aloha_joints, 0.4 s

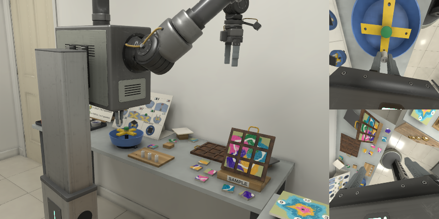R joints 153 43 -128 122 -77 42 -156, 402 -330 1338, 0 0 -100, -72 -70 0, 110. L joints 90 55 -125 109 -57 -11 -130, 421 401 934, 0 0 -100, -100 2 0, 18. Torso joints 884. Base. Camera -545 -888 1415, 70 67 -24, 69 -72 2
[1.563, 0.965, -2.176, 1.908, -0.991, -0.195, -2.273, 0.16, 2.677, 0.754, -2.229, 2.131, -1.342, 0.728, -2.718, 1.00, 0.884, 0.000, 0.000, 0.000]

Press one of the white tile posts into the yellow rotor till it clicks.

[1.511, 0.948, -2.177, 1.865, -0.946, -0.212, -2.300, 0.00, 2.676, 0.753, -2.229, 2.131, -1.342, 0.728, -2.718, 1.00, 0.884, 0.000, 0.000, 0.000]
